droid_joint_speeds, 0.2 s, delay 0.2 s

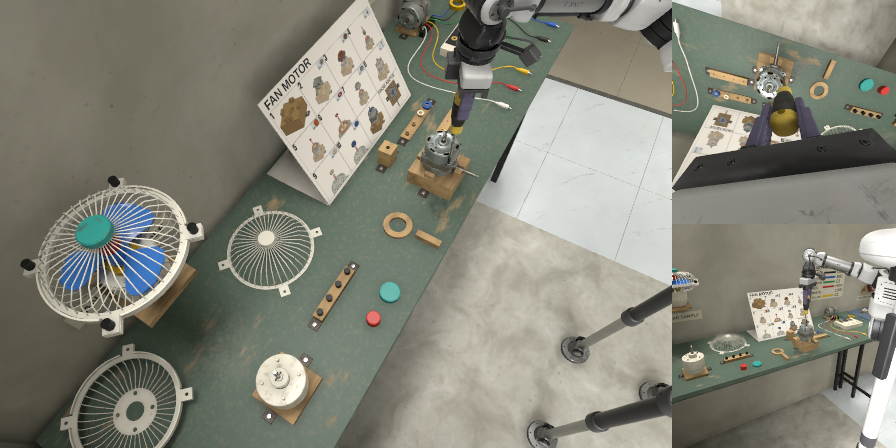R joints 55 104 -73 100 -73 104 -159, 720 -30 281, 0 -1 -100, -47 88 -1, 31. Torso joints 631. Base. Camera 563 596 913, 31 -39 -87, -84 -53 -6

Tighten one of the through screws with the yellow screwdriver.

[0.01, -0.03, -0.03, 0.04, -0.03, -0.03, 0.01, 0.81, 0.000, 0.000, 0.000, 0.00]
